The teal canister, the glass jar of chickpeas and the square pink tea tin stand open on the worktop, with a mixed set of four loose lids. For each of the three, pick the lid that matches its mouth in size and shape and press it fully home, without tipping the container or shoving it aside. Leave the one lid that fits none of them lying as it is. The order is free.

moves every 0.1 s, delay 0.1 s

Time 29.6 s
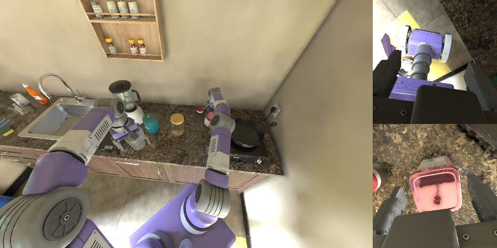C552 R556689429512599509561500421092e546622349 L437633330500600500578500562094e439570255

hold
hold
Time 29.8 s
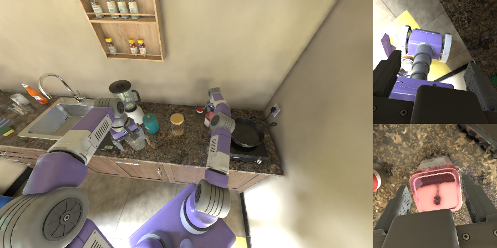C552 R556689429512599509561500421069e546622349 L437633330500600500578500562094e439570255

hold
hold
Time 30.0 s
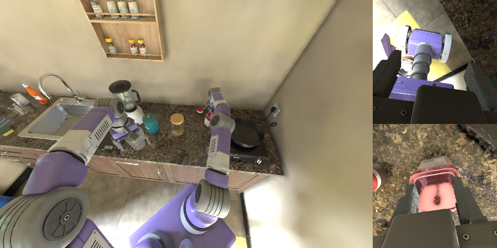C552 R556689429512599509561500421052e546622349 L437633330500600500578500562094e439570255

R500501500
R500504500
R500508500
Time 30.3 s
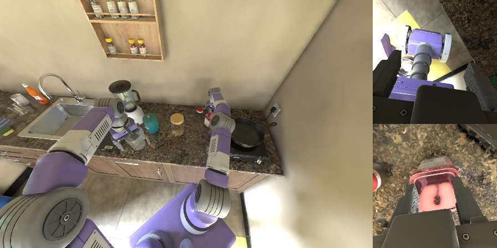C552 R556689429512599509561500421052e546622349 L437633330500600500578500562094e439570255

R500509500
R501509500
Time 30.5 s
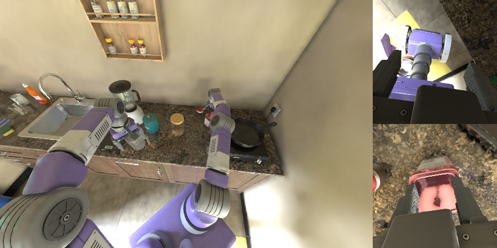C552 R556690429512599509561500421052e546623349 L437633330500600500578500562094e439570255

R501512500
R501515501
